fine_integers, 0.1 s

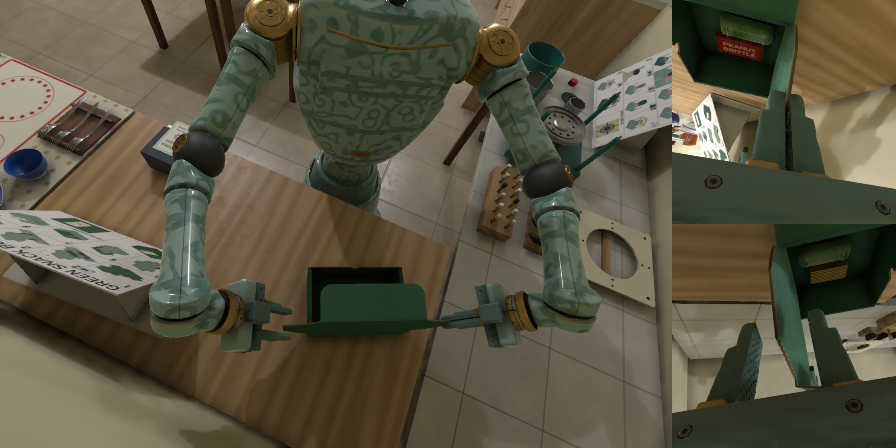R 648 -179 956, 0 67 -74, -100 -4 -3, 36. L 635 155 948, 3 -67 -74, 100 5 -1, 2. Base. Camera 746 -153 1587, -45 10 -89, -1 99 12
64821,-17910,95584,-18289,17392,6722,3592,63500,15525,94819,17363,18413,-6803,177,0,0,0

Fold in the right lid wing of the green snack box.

64798,-17054,94715,-18285,17646,6993,3592,63484,15527,94838,17360,18408,-6815,19,22,1,2
